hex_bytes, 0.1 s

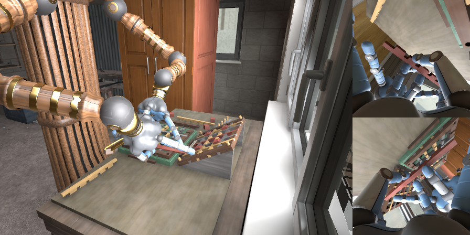R -85 379 665, 21 70 68, 25 -71 66, 20, tips 0 -20 179, 146 0 158, 0 20 179, -146 0 157. L -120 384 701, -23 71 -66, 24 70 67, 13, tips 0 17 178, 141 0 161, 0 -16 178, -139 0 163. Base. Camera 531, 0 38 93, 100 1 0

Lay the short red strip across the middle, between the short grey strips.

80780780E800800800E65800800800800800800800800800800800800800800800800800800FFF800800800800800800800800800800800800800800800
